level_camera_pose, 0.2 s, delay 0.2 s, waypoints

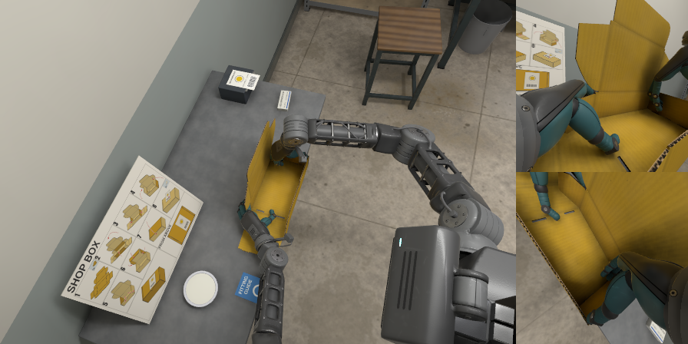R 32 1112 599, 44 88 18, -90 44 2, 78, tips 15 0 124, 21 93 126, 4 93 125, -12 92 121. L -84 1151 441, 16 61 78, 82 36 -45, 68, tips 24 -6 121, 21 -89 125, 4 -89 125, -12 -89 122. Base. Camera 1973, -7 89 45, 100 8 0
R508778400544588518410544502078t500500500i500500500m500500500r500500500 L479788360516561578582536455068t500500500i500500500m500500500r500500500 B500500500

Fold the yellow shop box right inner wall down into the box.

R507782401545588518411545504070t500501500r494502500 L479792359515562577580539454073t468507496i501505500
